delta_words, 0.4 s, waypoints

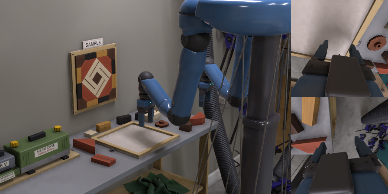R 337 772 2366, -2 100 3, 48 -2 88, 94. L 4 780 2066, 1 100 -1, 55 0 84, 71. Base. Camera 852, 0 30 95, 100 0 0

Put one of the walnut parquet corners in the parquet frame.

R right 9 down 7 away 4 tipnear 1 tipright 1 L right 95 up 1 away 109 ccw 3 B500500500
